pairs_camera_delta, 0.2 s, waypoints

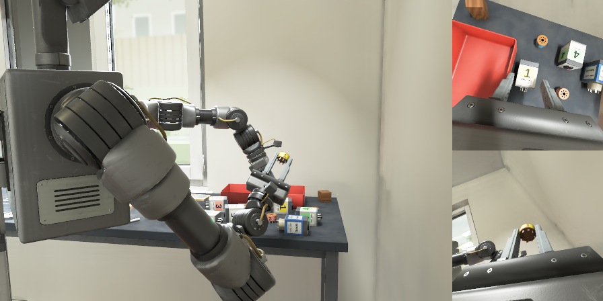R 158 26 1078, 47 -77 43, 88 39 -26, 31. L 176 133 1342, 51 86 1, -18 12 -98, 55. Camera 390, -2 -99 -13

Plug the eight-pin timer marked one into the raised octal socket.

R: position x=+0 y=+0 z=+0 rotation rx=+0.0 ry=-0.1 rz=-0.2 grip=-31 | L: position x=+11 y=+32 z=+1
